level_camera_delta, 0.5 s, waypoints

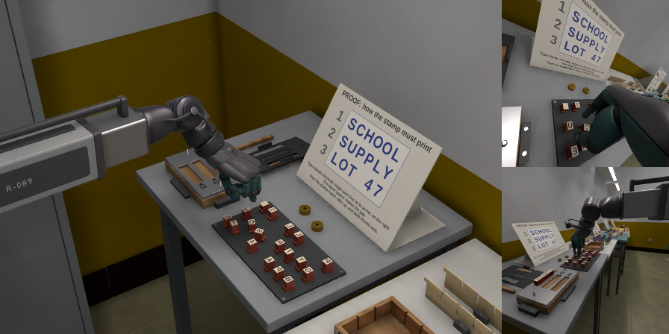R -48 890 1204, 0 100 1, 98 0 -19, 9, tips 15 28 122, 15 67 123, 6 36 87, -9 31 78, -18 32 70. Base. Camera 963, -2 56 83, 100 4 0

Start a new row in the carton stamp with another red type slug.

R530518434500526500499t500500500i500500500m499500500r500500499l500500501
